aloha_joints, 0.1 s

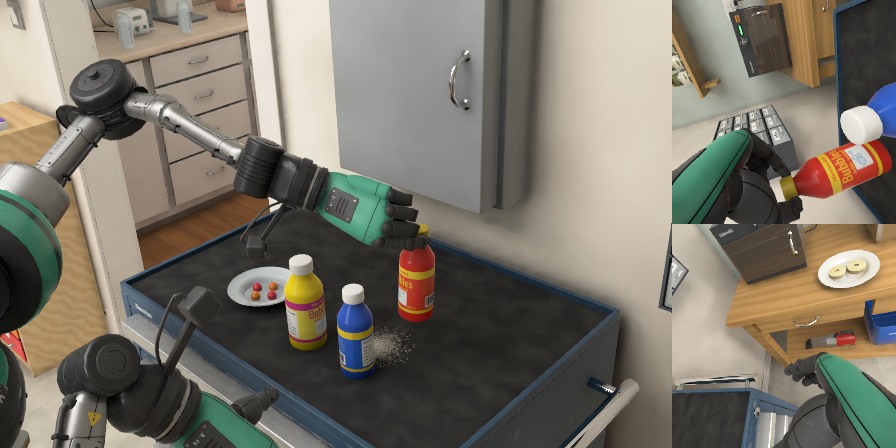R joints 63 41 -42 136 43 -104 143, 471 -73 131, 46 68 -57, 56 -72 -41, 96, tips 15 -12 123, 21 106 124, 4 106 125, -13 107 122, -28 104 102. L joints -31 124 46 115 51 -39 1, 610 230 195, 76 46 -47, -51 86 1, 13, tips 17 -26 124, 16 -63 125, 7 -45 63, -10 -42 56, -22 -42 51. Torso joints 246. Camera 548 -636 663, -4 89 -46, 100 1 -7
[-0.537, 2.158, 0.810, 2.014, 0.893, -0.673, 0.016, 0.14, 0.017, -0.026, 0.124, 0.016, -0.063, 0.125, 0.007, -0.045, 0.063, -0.010, -0.042, 0.056, -0.022, -0.042, 0.051, 1.095, 0.712, -0.732, 2.366, 0.744, -1.813, 2.503, 1.00, 0.015, -0.012, 0.123, 0.021, 0.106, 0.124, 0.004, 0.106, 0.125, -0.013, 0.107, 0.122, -0.028, 0.104, 0.102, 0.246]

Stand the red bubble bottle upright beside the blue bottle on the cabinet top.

[-0.606, 2.246, 0.863, 2.017, 0.806, -0.632, 0.106, 0.00, 0.017, -0.042, 0.120, 0.017, -0.047, 0.120, 0.007, -0.045, 0.063, -0.010, -0.042, 0.057, -0.021, -0.042, 0.051, 1.096, 0.712, -0.730, 2.368, 0.746, -1.814, 2.503, 1.00, 0.015, -0.012, 0.123, 0.021, 0.106, 0.124, 0.004, 0.106, 0.125, -0.013, 0.107, 0.122, -0.028, 0.104, 0.102, 0.246]
